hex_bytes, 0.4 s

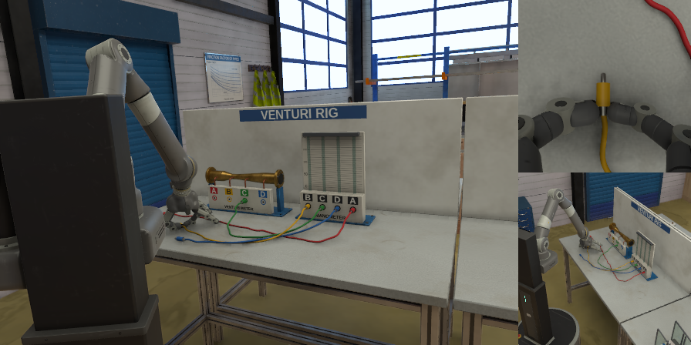R -318 472 1403, -16 88 44, 88 -7 46, 7, tips 0 -18 158, 30 119 161, 0 13 160, -30 122 159. Base. Camera 479, -1 20 98, 100 6 0

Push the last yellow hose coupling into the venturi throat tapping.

8A38386E37D27DA826FFF8008187FD80077A8598007E37FB8007A683F800800800
